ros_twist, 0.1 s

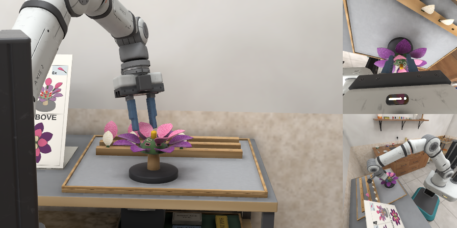R 499 -398 121, -33 -5 -94, 10 -99 2, 35. Camera -757 -1 464, 91 -34 -23, -34 -94 1

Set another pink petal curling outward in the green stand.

twist: {linear: {x: 0.000, y: 0.000, z: 0.000}, angular: {x: 0.00, y: 0.00, z: 0.00}}
gripper: {position: 0.050}
